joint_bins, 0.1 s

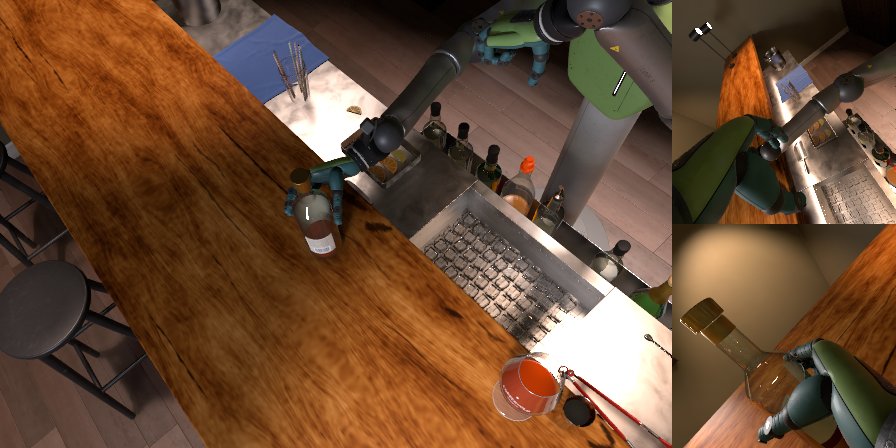R joints 95 -11 -99 17 -131 23 -46, 896 68 150, 65 71 -26, 74 -67 0, 93, tips 14 -6 125, 21 102 125, 3 102 126, -13 103 122, -28 100 105. L joints 127 26 -73 57 123 -101 -21, 507 116 378, 0 1 -100, -31 95 1, 70, tips 15 -4 124, 24 -89 125, 6 -89 125, -10 -40 66, -22 -39 59. Camera 956 585 1040, -9 -47 -88, -89 43 -14

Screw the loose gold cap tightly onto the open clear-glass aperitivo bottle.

129 133 126 137 123 131 137 255 128 128 128 128 128 128 129 129 128 128 129 128 128 128 128 128 128 128 128 128 128 128 186 128 128 128 128 128 128 128 128 128 128 128 128 128 128 128
